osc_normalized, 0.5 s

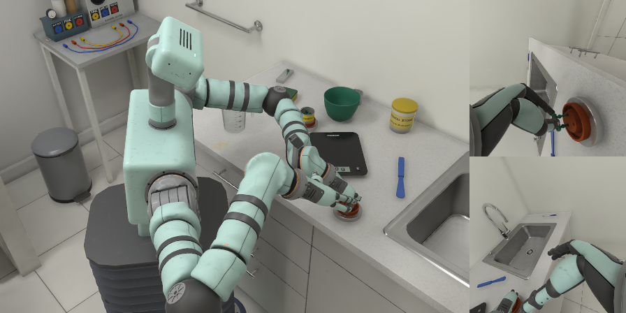R 395 -244 296, 49 68 -54, 65 -70 -30, 81, tips 13 -10 103, 18 89 104, 3 90 105. L 519 -61 64, 48 37 -80, -64 77 -3, 2, tips 13 -28 104, 14 -47 106, 6 -37 58. Base. Camera 127 -990 1031, 6 77 -64, 99 -11 -4

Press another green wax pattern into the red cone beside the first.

[0.000, 0.000, 0.000, 0.000, 0.000, 0.000, -1.00, 0.000, 0.000, 0.000, 0.000, 0.000, 0.000, 0.000, 0.000, 0.000, -0.004, 0.002, -0.016, 0.000, 0.000, 0.000, 1.00, 0.000, 0.000, 0.000, 0.000, 0.000, 0.000, 0.000, 0.000, 0.000, 0.000, 0.000, 0.000]
